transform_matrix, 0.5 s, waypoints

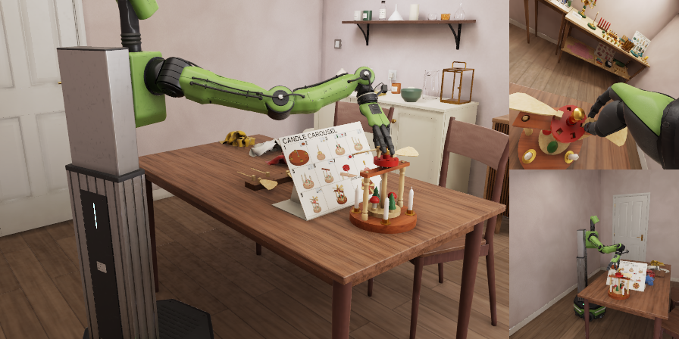R 392 -730 266, 8 6 -99, -63 -77 -10, 54, tips 20 38 125, 23 60 124, 4 153 102, -18 144 98. Base. Camera -1091 -1284 672, 78 55 -30, 57 -82 -2
matrix: 0.770 -0.633 0.081 0.392 -0.638 -0.768 0.063 -0.730 0.022 -0.100 -0.995 0.266; gripper: 0.054; thumb: 0.020 0.038 0.125; index: 0.023 0.060 0.124; middle: 0.004 0.153 0.102; ring: -0.018 0.144 0.098
base: 0.000 0.000 0.000

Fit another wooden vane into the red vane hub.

matrix: 0.759 -0.647 0.074 0.390 -0.650 -0.759 0.038 -0.731 0.031 -0.077 -0.997 0.259; gripper: 0.040; thumb: 0.020 0.051 0.120; index: 0.021 0.049 0.120; middle: 0.004 0.154 0.101; ring: -0.018 0.145 0.098
